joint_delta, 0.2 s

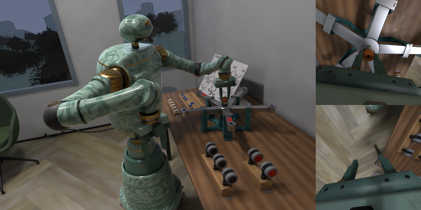R joints 85 89 -67 118 -128 122 -169, 371 -442 299, 0 0 -100, 42 91 0, 63. L joints 58 42 -44 107 123 -145 -142, 478 248 200, 0 -1 -100, -93 -38 0, 31. Torso joints 300. Base. Camera 684 -954 737, -44 80 -41, 90 42 -13

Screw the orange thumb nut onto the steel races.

L490492514500505475401511 B500500500
